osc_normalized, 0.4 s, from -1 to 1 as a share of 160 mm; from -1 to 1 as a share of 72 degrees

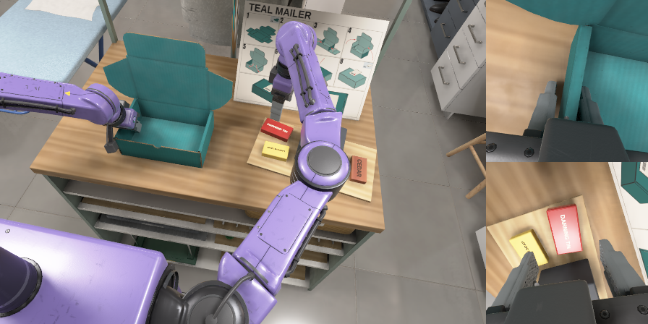R 654 -298 117, 0 0 -100, 97 -26 0, 78. L 555 127 25, 45 1 -89, 3 -100 0, 27. Camera 13 -270 749, 56 6 -83, 18 -98 6

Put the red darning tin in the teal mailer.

[0.000, -0.003, -0.401, 0.000, 0.000, 0.000, -0.66, -0.152, 0.001, 0.325, 0.000, 0.000, 0.000, 0.27]
